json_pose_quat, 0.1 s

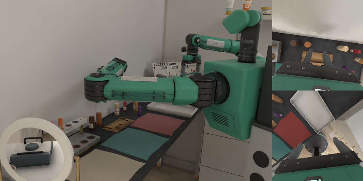R 486 -122 266, 0 0 -100, 0 -100 0, 110. L 627 364 146, 31 15 -94, 44 -90 0, 36. Base. Camera -581 1009 567, 79 -55 -26, -56 -83 3
{"right": {"position": [0.486, -0.122, 0.266], "rotation": [0.001, 1.000, 0.000, -0.001], "gripper": 0.110}, "left": {"position": [0.627, 0.364, 0.146], "rotation": [0.039, -0.959, -0.222, -0.170], "gripper": 0.036}, "base": [0.000, 0.000, 0.000]}

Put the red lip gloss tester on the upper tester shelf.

{"right": {"position": [0.486, -0.123, 0.266], "rotation": [0.000, 1.000, 0.000, -0.001]}, "left": {"position": [0.657, 0.317, 0.139], "rotation": [0.034, -0.961, -0.215, -0.173]}}
